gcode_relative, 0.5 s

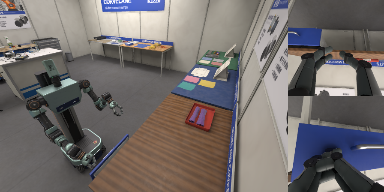R 752 -167 717, 77 28 -58, -35 94 0, 0, tips 0 5 136, 12 -32 61, -12 -32 61. L 570 270 857, 77 1 -64, -2 100 0, 17, tips 0 18 146, 12 -16 147, -12 -17 147. Base. Camera 1355 -392 1716, -50 68 -55, 81 58 -2

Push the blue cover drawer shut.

T1 G91 G1 X19.3 Y1.5 Z0.0
T1 M100 (middle) 0.0 -1.9 -0.1
